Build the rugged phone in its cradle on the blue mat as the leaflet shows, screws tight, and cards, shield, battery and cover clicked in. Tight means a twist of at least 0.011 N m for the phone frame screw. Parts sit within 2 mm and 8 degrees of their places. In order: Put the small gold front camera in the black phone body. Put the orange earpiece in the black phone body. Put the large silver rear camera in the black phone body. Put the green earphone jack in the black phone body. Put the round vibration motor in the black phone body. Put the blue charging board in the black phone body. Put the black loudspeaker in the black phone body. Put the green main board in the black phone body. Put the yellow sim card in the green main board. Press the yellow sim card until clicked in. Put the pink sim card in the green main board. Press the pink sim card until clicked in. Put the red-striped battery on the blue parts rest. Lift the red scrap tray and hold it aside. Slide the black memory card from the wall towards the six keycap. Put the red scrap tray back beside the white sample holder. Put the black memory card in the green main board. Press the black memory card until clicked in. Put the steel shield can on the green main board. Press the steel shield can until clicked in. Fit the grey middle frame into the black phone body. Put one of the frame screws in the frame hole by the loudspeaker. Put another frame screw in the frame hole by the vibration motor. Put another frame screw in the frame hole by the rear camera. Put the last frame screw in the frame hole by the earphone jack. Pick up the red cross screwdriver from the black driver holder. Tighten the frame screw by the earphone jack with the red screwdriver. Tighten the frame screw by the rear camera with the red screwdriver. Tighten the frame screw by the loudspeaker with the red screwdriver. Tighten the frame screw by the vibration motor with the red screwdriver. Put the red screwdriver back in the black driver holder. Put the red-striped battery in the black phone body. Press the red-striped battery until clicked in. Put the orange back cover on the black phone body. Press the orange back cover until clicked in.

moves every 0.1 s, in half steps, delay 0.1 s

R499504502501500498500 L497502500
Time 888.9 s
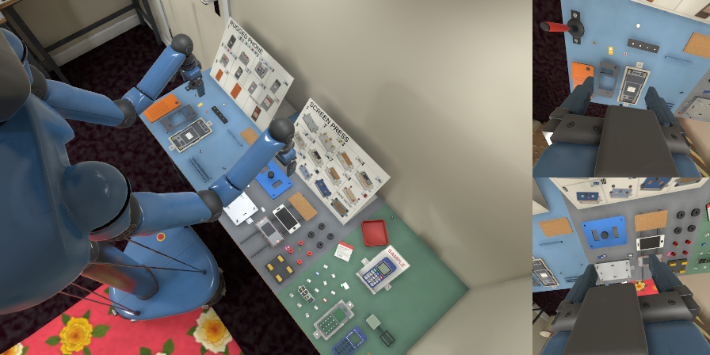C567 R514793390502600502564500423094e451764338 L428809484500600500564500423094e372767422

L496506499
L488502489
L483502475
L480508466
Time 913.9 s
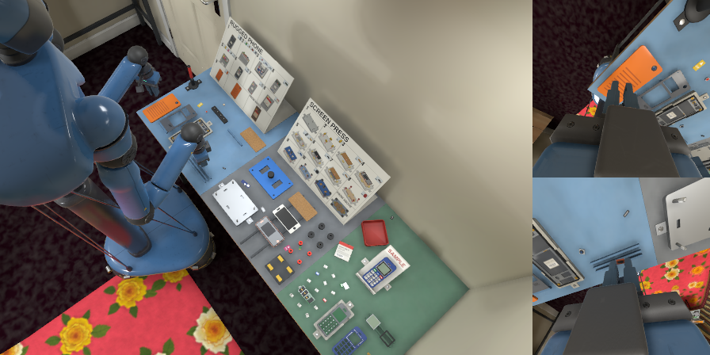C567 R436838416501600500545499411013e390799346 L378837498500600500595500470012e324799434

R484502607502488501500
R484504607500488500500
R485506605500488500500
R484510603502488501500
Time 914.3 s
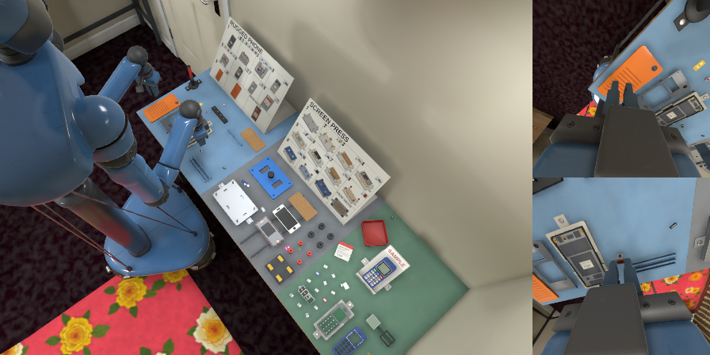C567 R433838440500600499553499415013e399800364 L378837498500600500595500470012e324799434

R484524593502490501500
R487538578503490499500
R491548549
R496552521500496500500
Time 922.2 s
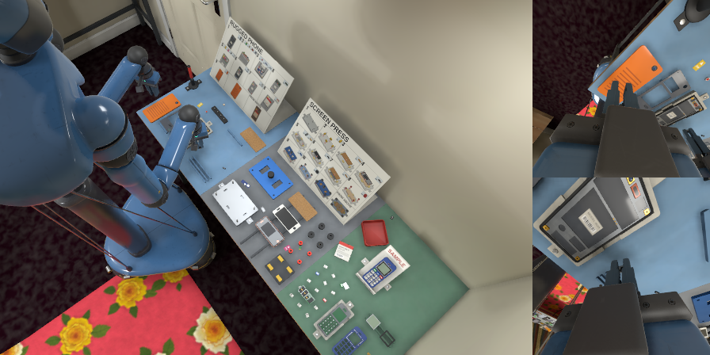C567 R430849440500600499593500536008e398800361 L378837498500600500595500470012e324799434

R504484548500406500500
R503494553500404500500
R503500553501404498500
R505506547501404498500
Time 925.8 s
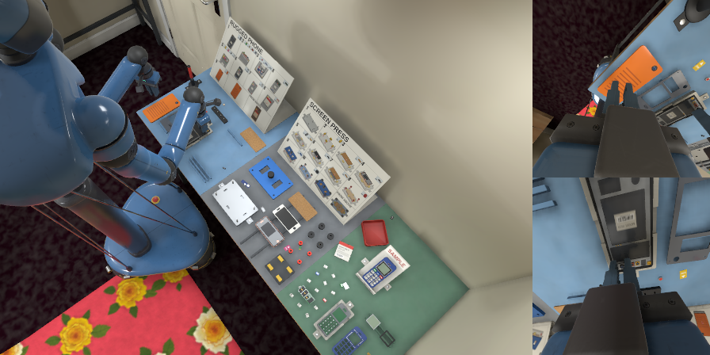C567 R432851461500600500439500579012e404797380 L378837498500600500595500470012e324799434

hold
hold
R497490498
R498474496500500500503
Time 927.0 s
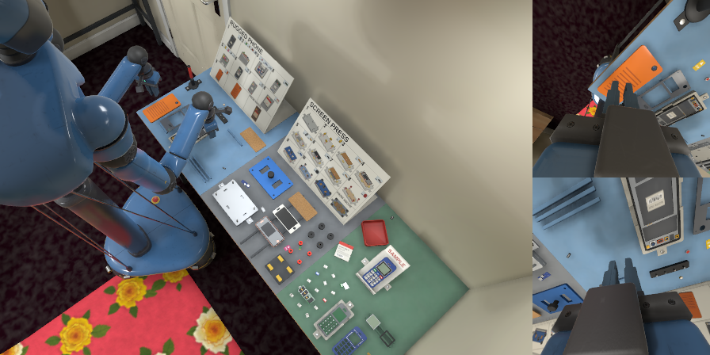C567 R445838444500600500460500592015e404798372 L378837498500600500595500470012e324799434

R548502431500584500500
R547502430498596499500
R548502429498602499500
R548502429500602500500
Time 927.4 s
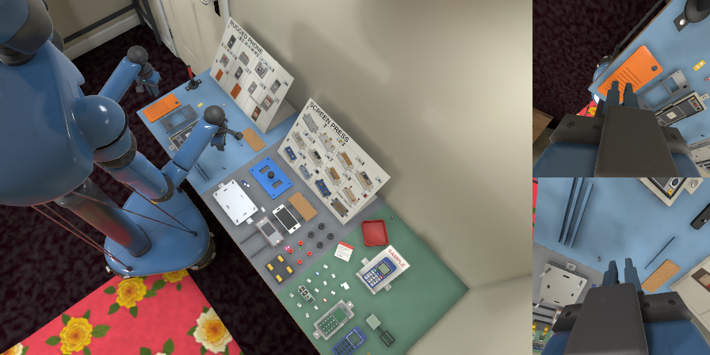C567 R456838429500600500526500597015e403799366 L378837498500600500595500470012e324799434

R547502430500602500500
R548504431498602499500
R549502430498604499500
R548502431498604499500
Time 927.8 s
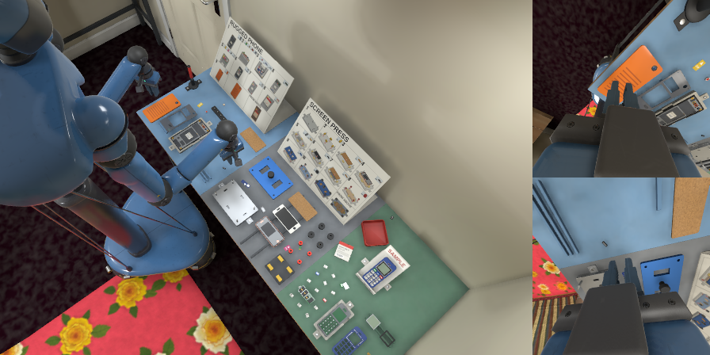C567 R468838414500600500587500549015e402800362 L378837498500600500595500470012e324799434

R548502431498602499500
R549502430500602500500
R548502429500604500500
R548502429498604499500
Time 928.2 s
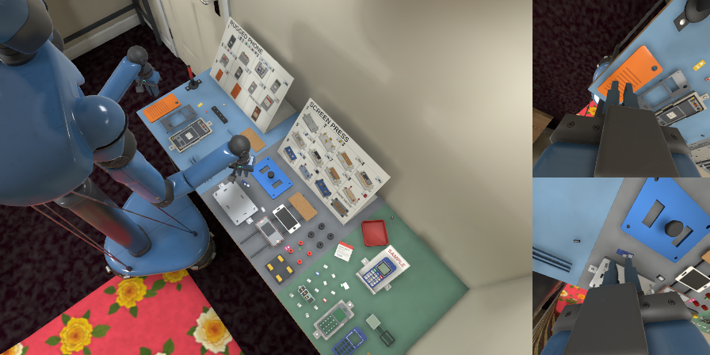C567 R480838399500600501596500472015e404799361 L378837498500600500595500470012e324799434

R548502429498602499500
R549500430500602500500
R549502430500604500500
R549502430498604499500
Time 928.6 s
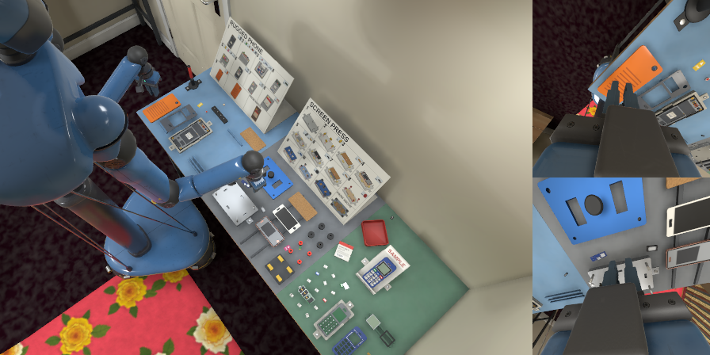C567 R491838384500600501547501412015e410799361 L378837498500600500595500470012e324799434

R547502430498602499500
R548500429500602500500
R548500429500604500500
R549500430500604500500
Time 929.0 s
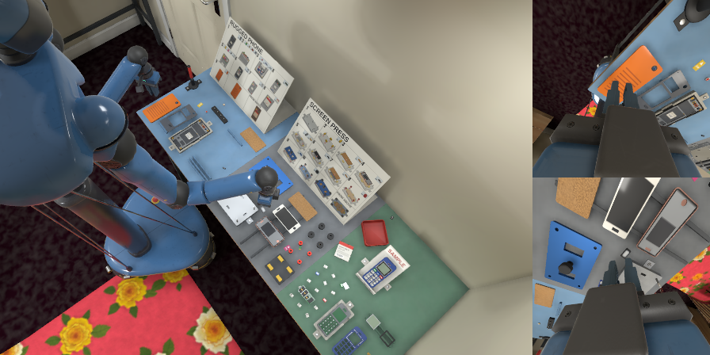C567 R503838368500600500469500405015e419797359 L378837498500600500595500470012e324799434

R549502430498602499500
R548502429498602499500
R547500430500602500500
R547500430500600500500
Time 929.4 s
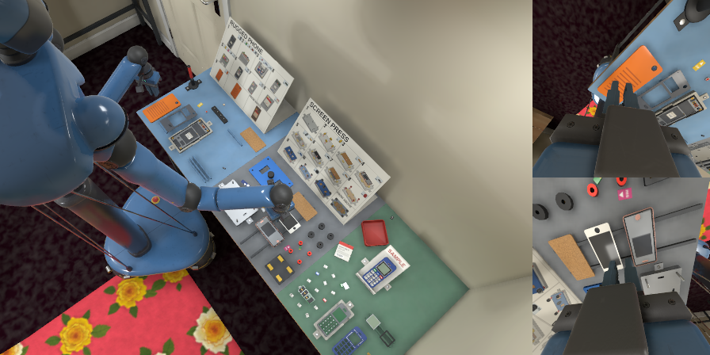C567 R514838353500600500411500455015e429794355 L378837498500600500595500470012e324799434

R548500429498590499500
R548500429498578499500
R546504432498562499500
R542510437500546500500
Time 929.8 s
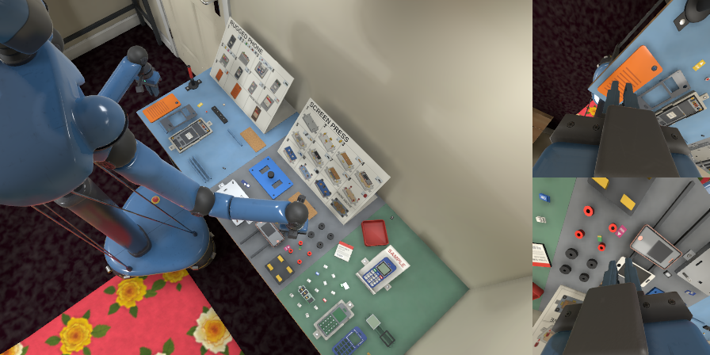C567 R526839338499600500402499519015e441788349 L378837498500600500595500470012e324799434

R531522451501528498500
R518532466499516497500
R507536483
R498534496
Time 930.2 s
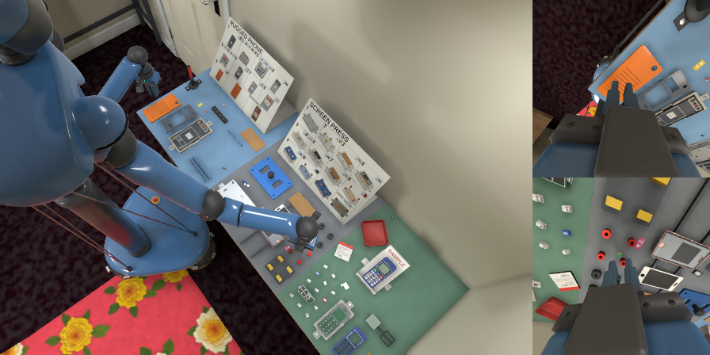C567 R533844329500600500408500538015e450782344 L378837498500600500595500470012e324799434

R496526499
R494516498500500500500
hold
hold
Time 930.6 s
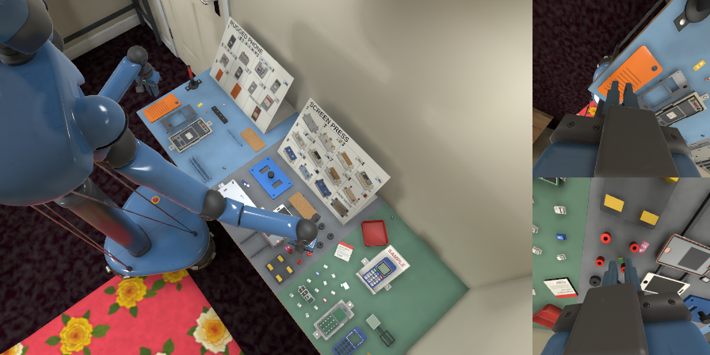C567 R533849329500600500407500538015e450781344 L378837498500600500595500470012e324799434

R496500499
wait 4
R498498499
hold
hold
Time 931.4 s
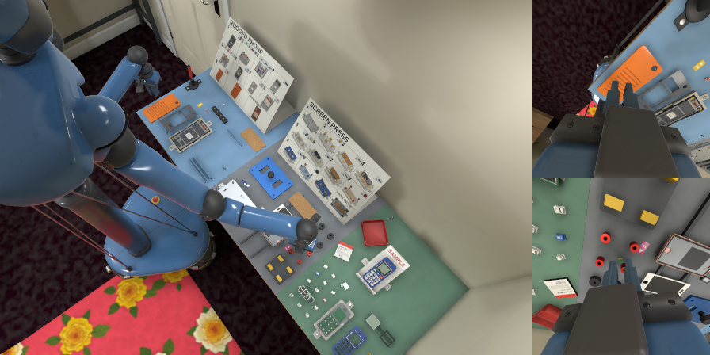C567 R533849329500600500407500538015e451781344 L378837498500600500595500470012e324799434

hold
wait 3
R493506496
R493512493500502500500
R493522493
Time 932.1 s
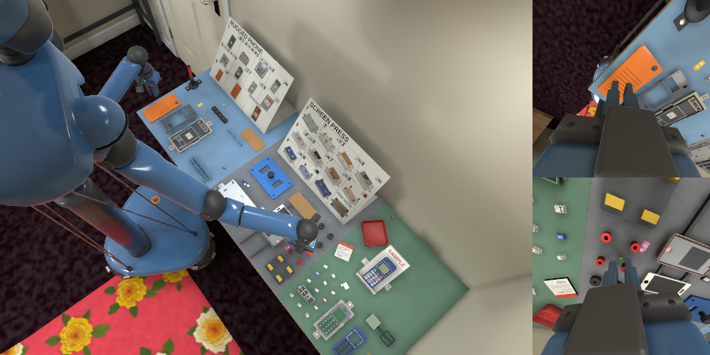C567 R533850329500600500407500538015e451781344 L378837498500600500595500470012e324799434

R493528493500502500500
R492524494
R492516497
hold
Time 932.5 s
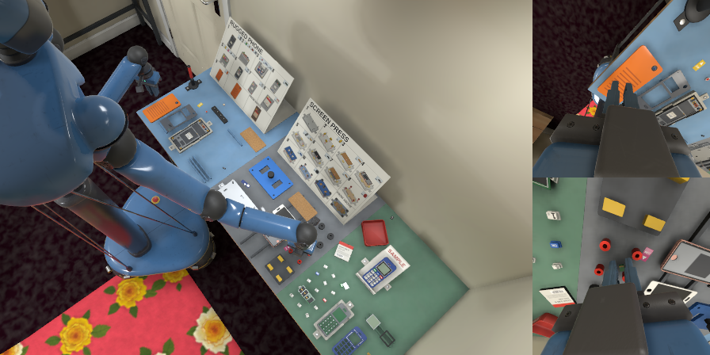C567 R532855327499600500408499539015e451780343 L378837498500600500595500470012e324799434

hold
R496498499501500498493
hold
hold
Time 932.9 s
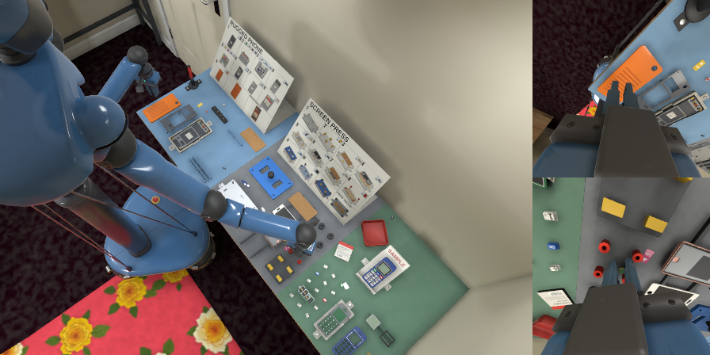C567 R532856327500600500408500539015e452780343 L378837498500600500595500470012e324799434

hold
hold
hold
R494482498
R493462500
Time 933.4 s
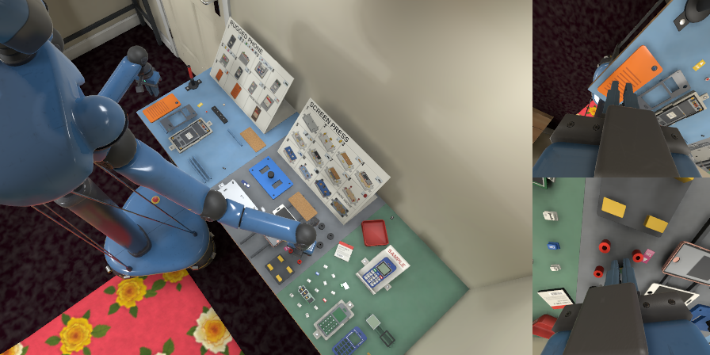C567 R533856327500600500408500539008e451780343 L378837498500600500595500470012e324799434

R491444506
R487434516
R470440538500496500500
R453452563500488500500
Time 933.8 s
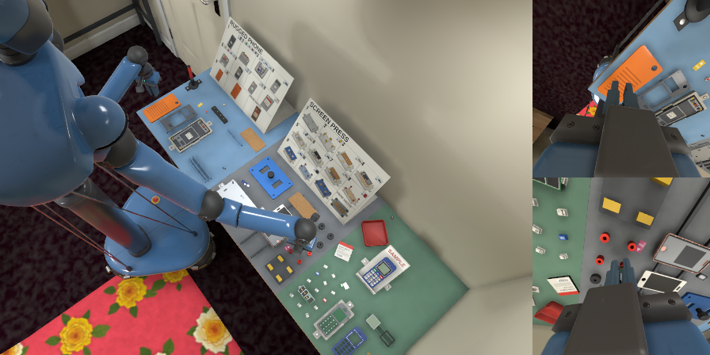C567 R531845329500600500408500539008e448783344 L378837498500600500595500470012e324799434

R442474579500480500500
R436492585501470503500
R435500586501460503500
R438502586500452500500
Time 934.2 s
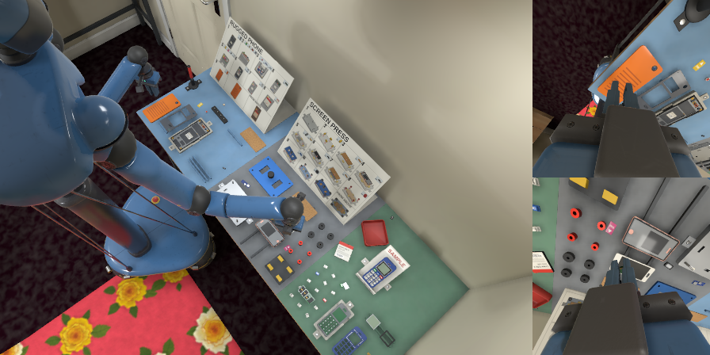C567 R520838346500600500403500525008e436791352 L378837498500600500595500470012e324799434

R435504586502448501500
R435504586502446501500
R438502586502444501500
R437502588502444501500
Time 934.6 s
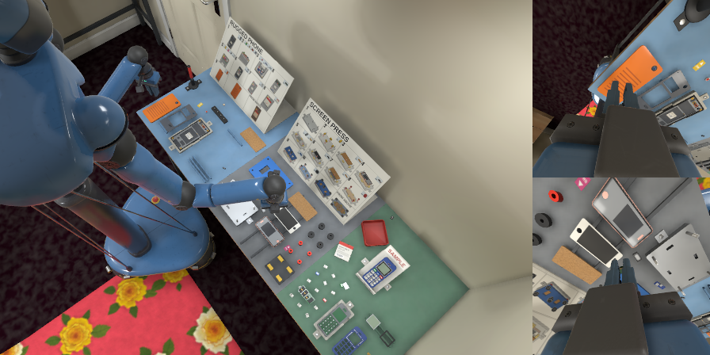C567 R506837365501600500401501486008e423796358 L378837498500600500595500470012e324799434

R438504586502446501500
R436504585500446500500
R436502585500444500500
R438502586502444501500
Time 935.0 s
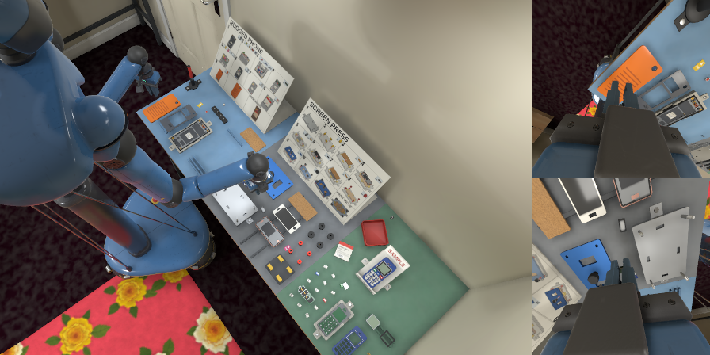C567 R492837384501600499416500446008e412799361 L378837498500600500595500470012e324799434

R437504588502446501500
R437504588502446501500
R437502588502444501500
R437502588502444501500
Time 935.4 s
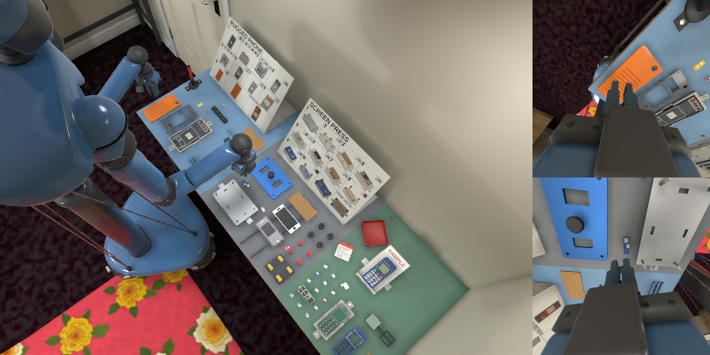C567 R478838404501600499445500416008e406799362 L378837498500600500595500470012e324799434

R437504588502446501500
R437502588502446501500
R438502589502446501500
R438502589502446501500
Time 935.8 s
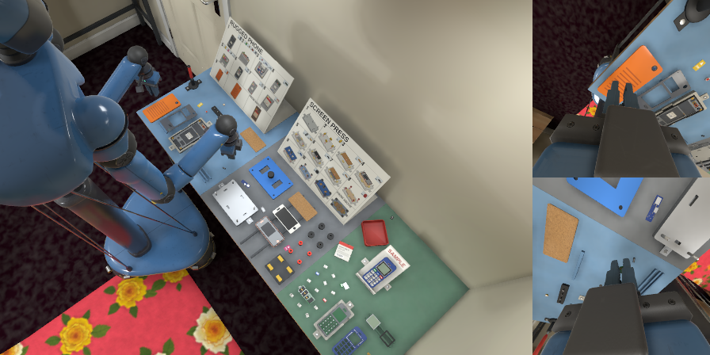C567 R464838423500600500484500401008e404799365 L378837498500600500595500470012e324799434

R437502588500444500500
R437502590500444500500
R437502590502448501500
R437500588502450501500
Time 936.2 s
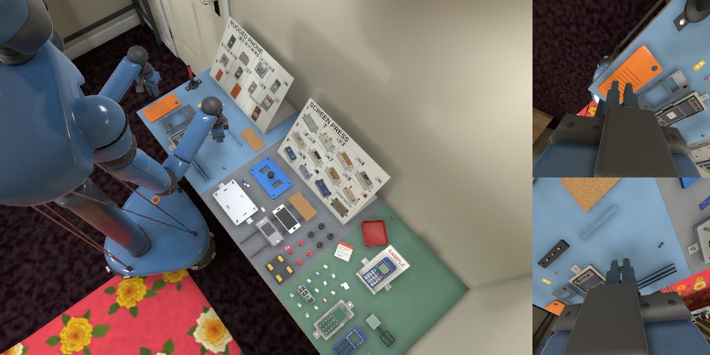C567 R451838442501600499527499404008e406798372 L378837498500600500595500470012e324799434

R436502589502456501500
R437508588502466501500
R443522578500478500500
R453538567500486500500
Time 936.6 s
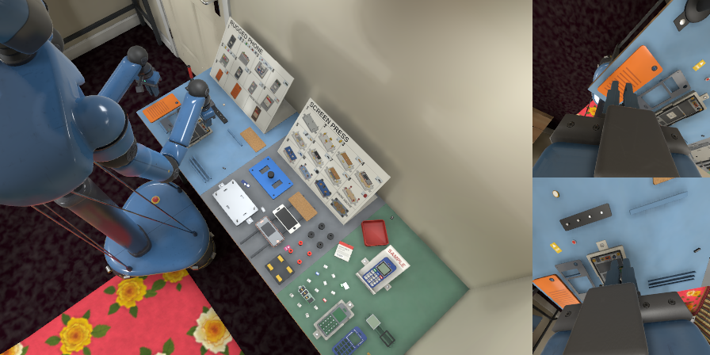C567 R437838462500600500557500418008e406795384 L378837498500600500595500470012e324799434

R468548544502492501500
R482550519
R492540504
R497524501
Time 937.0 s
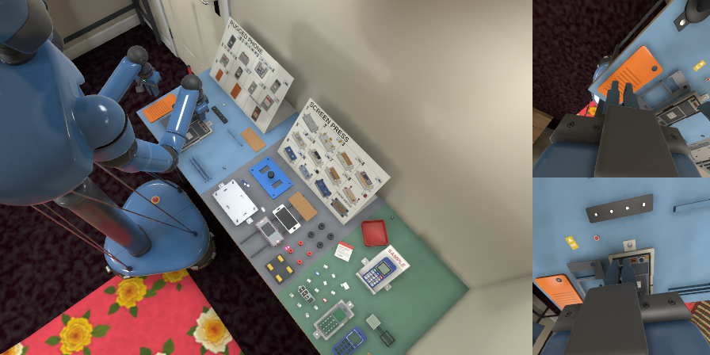C567 R430848472500600499563500422008e405793391 L378837498500600500595500470012e324799434

R498512499
hold
hold
hold
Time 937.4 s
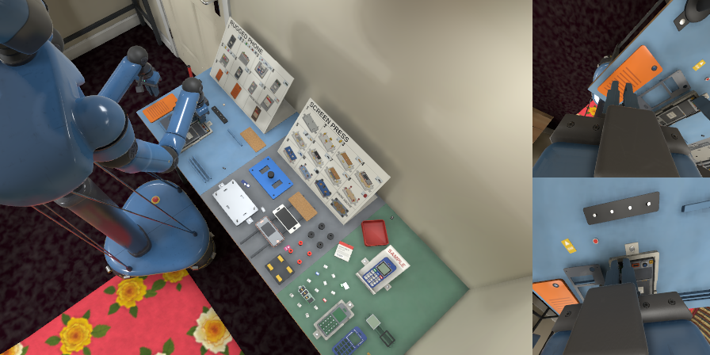C567 R430851472500600500562500422008e405793391 L378837498500600500595500470012e324799434

hold
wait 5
R495500497
hold
hold
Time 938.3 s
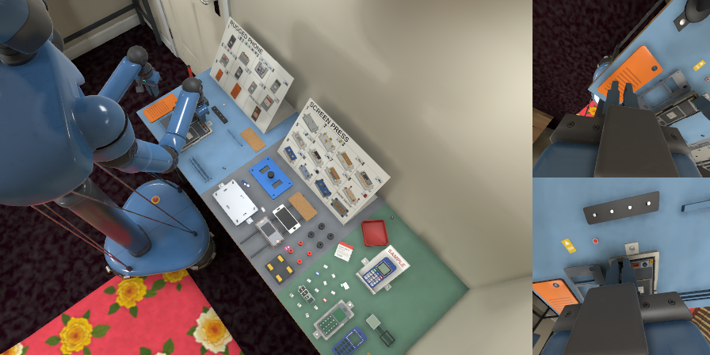C567 R429851472500600500562500422008e405793391 L378837498500600500595500470012e324799434

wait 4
R498506496
R498508496
R498510496
R498510499
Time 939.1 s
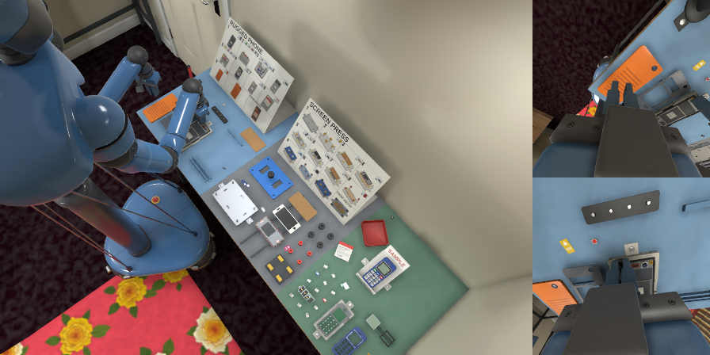C567 R430852472500600500562500422008e405793390 L378837498500600500595500470012e324799434

hold
R497502498500500500504
hold
R497500498
R497496498
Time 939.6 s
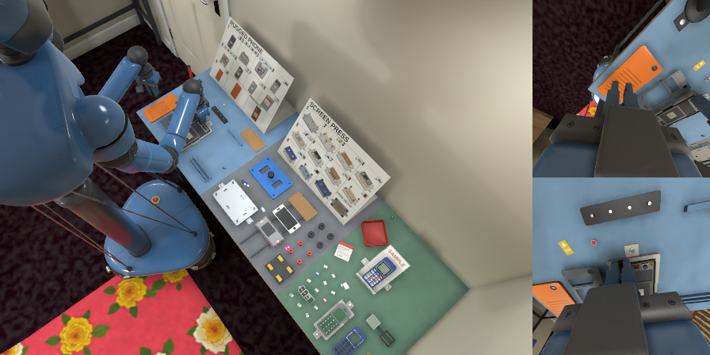C567 R430853472500600500562500422008e405793390 L378837498500600500595500470012e324799434

R497490498
R497486498
R497488498
R497494498
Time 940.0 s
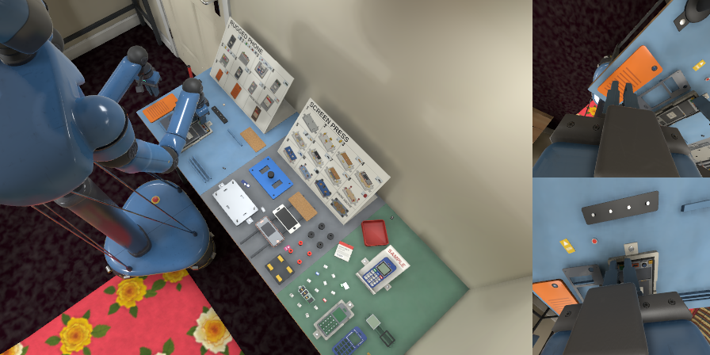C567 R430851472500600500562500422012e405793390 L378837498500600500595500470012e324799434

hold
hold
R497484498 L505504496500514500504
R498468496 L516506494500534500500
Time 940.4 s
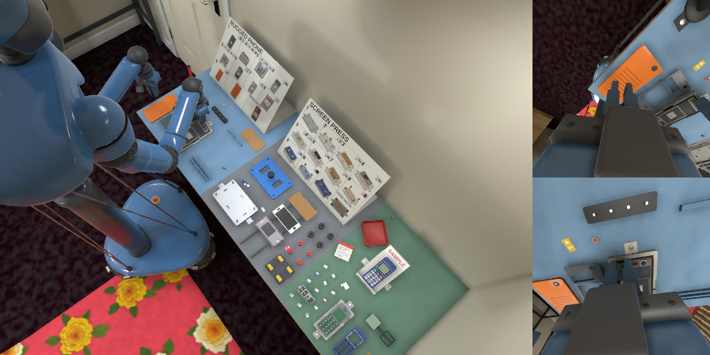C567 R430850472500600500562500422012e405793390 L378837498500600500595500470012e324799434

R504458483500504500500 L531508490500560500500
R510454463498508499500 L548510486500580500500
R520464438498514499500 L567512482500588500500
R527478420500522500500 L580514477500592500500
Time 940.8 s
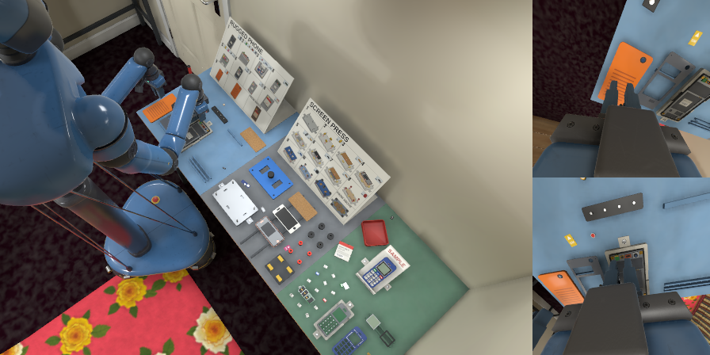C567 R431841468500600500560500420012e405794388 L386838496500600500574500433016e326800438

R531490407500526500500 L592516475501592498500
R532498406500528500500 L597518474499592497500
R532502406498528499500 L600518473498592499500
R532502406498528499500 L600516473500592500500
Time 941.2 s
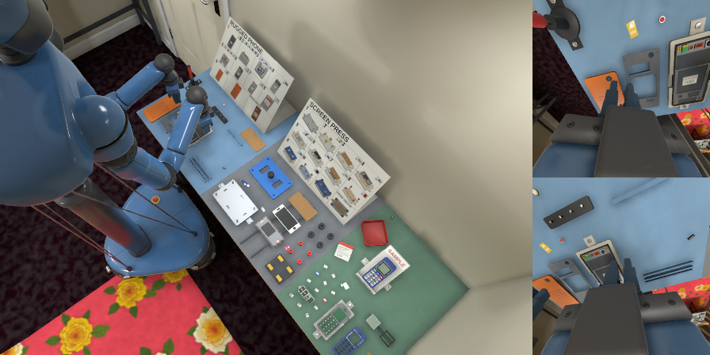C567 R439838449500600500543501410012e403798374 L406842492500600500512500401016e335800445

R532502406498530499500 L596516475501592498500
R532502406498530499500 L585516477498588499500
R530502405500528500500 L568516481498574499500
R530502405500528500500 L549516485499556497500
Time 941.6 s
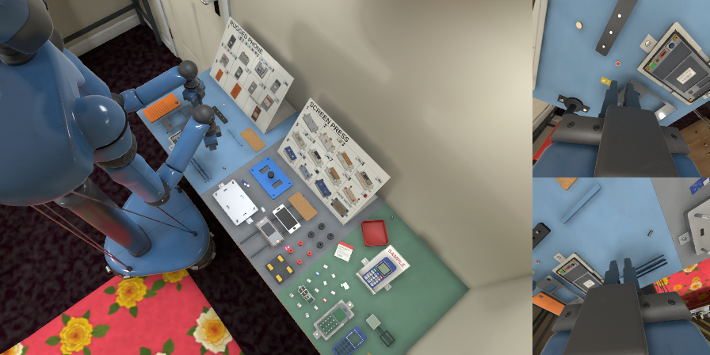C567 R447837429500600500522500402012e399800361 L428845487499600500445499416016e350797451

R532502406498528499500 L524518492501530498500
R531502407498528499500 L504518498
R529502414498526499500
R526502421498524499500 L496504499500500500500
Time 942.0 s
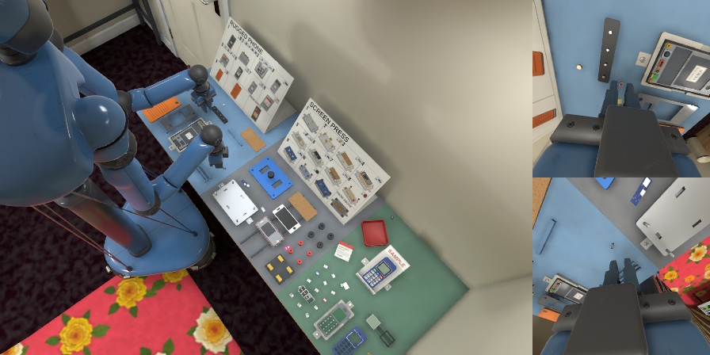C567 R454837408499600500501500400012e392800353 L435849485499600500425500434016e356796452

R522502435498518499500
R517502449498510499500
R512504465
R506504477
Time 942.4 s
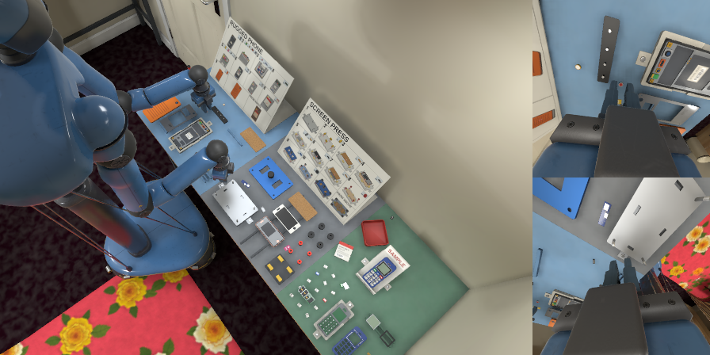C567 R460837394500600500487500401012e388799352 L435849485499600500425499434016e356796452

R501502488
hold
hold
hold
hold
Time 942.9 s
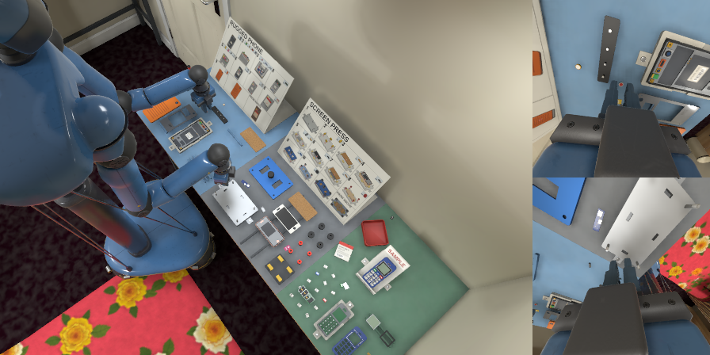C567 R461837391500600499487499401012e387799352 L435849485499600500425499434016e356796452

R499504497
L499500497
hold
R497504498
L497500498
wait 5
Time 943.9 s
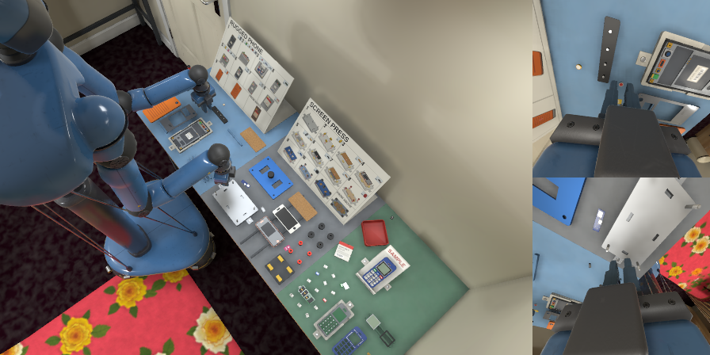C567 R461837391500600499487499401012e387799352 L435849485499600500425499434016e356796452

L497508498
L497516498
L496524495499500497500
L496530495
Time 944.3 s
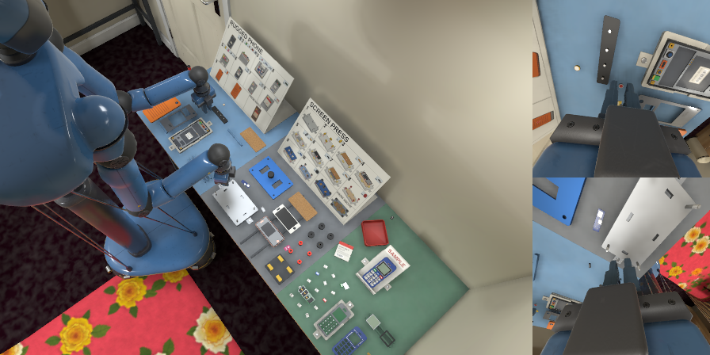C567 R461837391500600499487499401012e387799352 L435851485500600500425500434016e356796452

L495526497
L497518498
hold
hold
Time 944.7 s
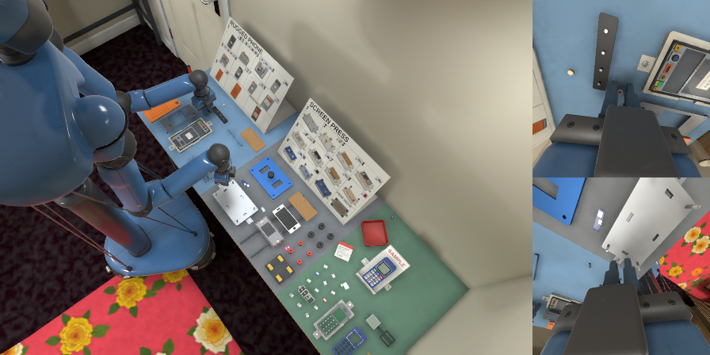C567 R461837391500600499487499401012e387799352 L434856485500600499425500434016e355796452

L498500499500500500493
hold
L498502496
hold
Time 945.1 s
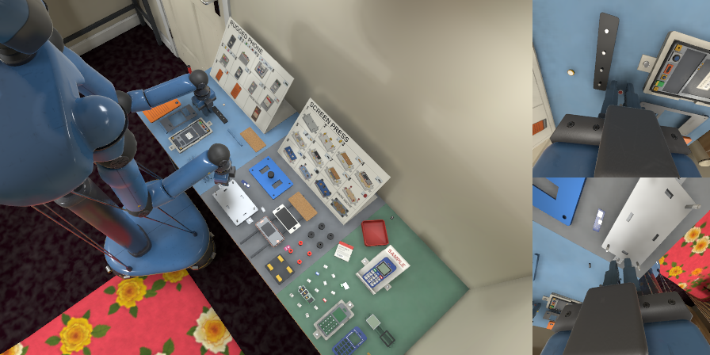C567 R461837391500600499487499401012e387799352 L434856485500600499425500434010e355796452

hold
hold
L497484498
L493466496
L483456482500502500500
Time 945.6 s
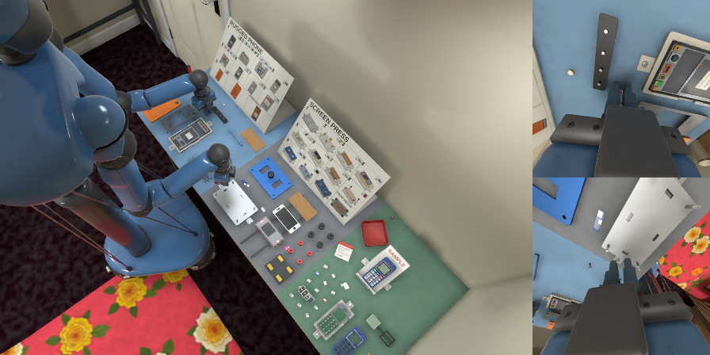C567 R461837391500600499487499401012e387799352 L434855485500600499425500434009e355796452

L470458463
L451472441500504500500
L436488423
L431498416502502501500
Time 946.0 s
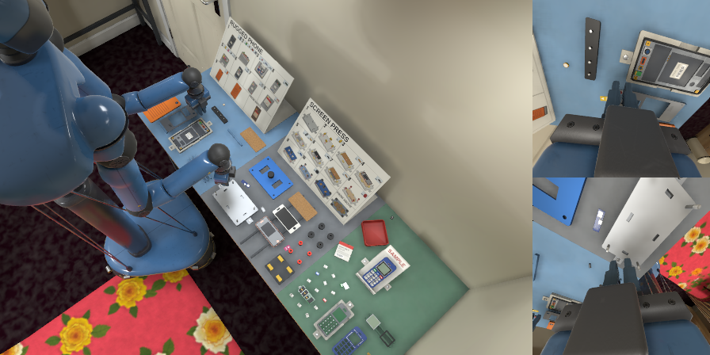C567 R461837391500600499487499401012e387799352 L428846477500600499424500435009e348798448

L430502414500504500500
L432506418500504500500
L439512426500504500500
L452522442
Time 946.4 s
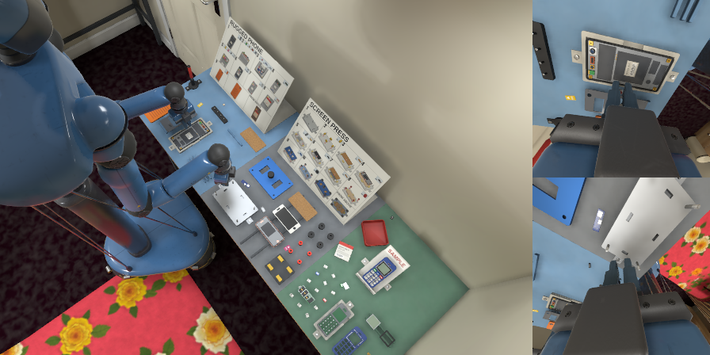C567 R461837391500600499487499401012e387799352 L414845459501600500422501437009e330800442

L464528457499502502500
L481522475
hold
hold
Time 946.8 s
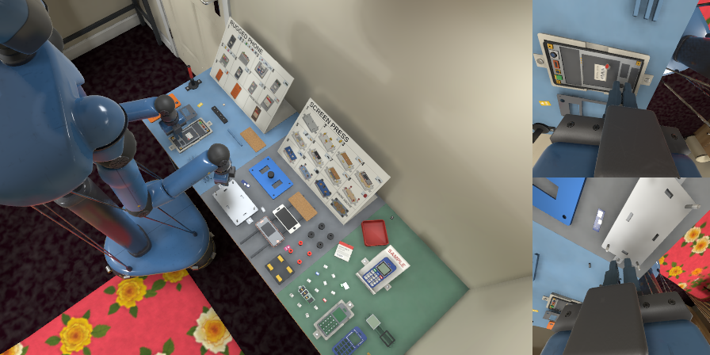C567 R461837391500600499487499401012e387799352 L406850450500600500421500438007e321799442

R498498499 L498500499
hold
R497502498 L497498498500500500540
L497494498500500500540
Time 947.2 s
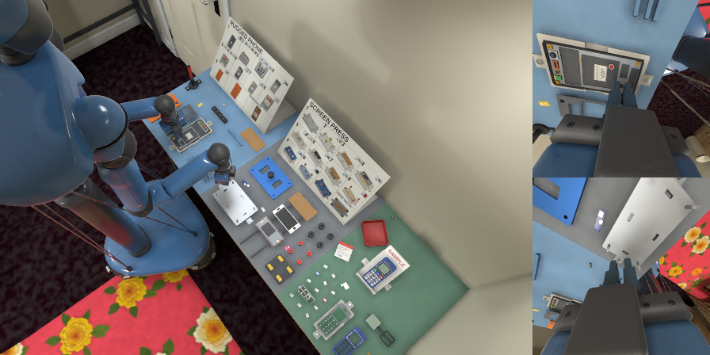C567 R461836391500600499487499401012e387799353 L406849450500600500421500438007e322799442

L498486496500500500540
L498474496500500500540
L498466496500500500540
L498464496
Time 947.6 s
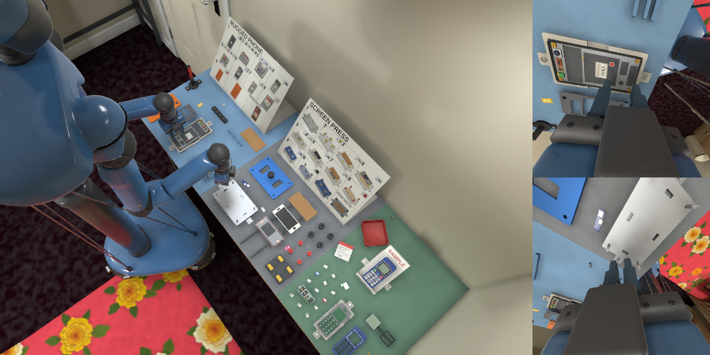C567 R461837391500600499487499401012e387799352 L406846450500600499421500438044e322799442

L498470496
L498482496
L498492496
L498498496
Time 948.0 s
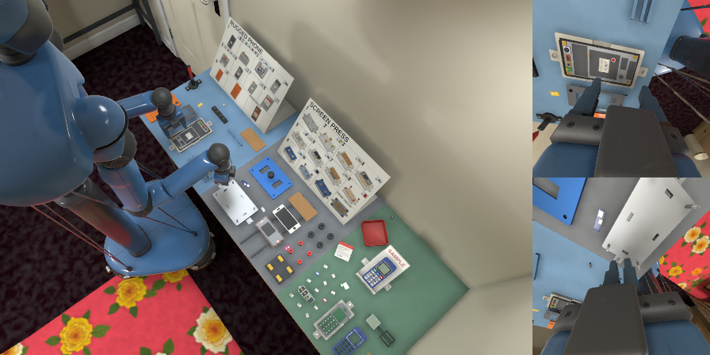C567 R461837391500600499487499401012e387799352 L406839450500600499421500438070e323800442

hold
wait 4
L497504493
hold
hold
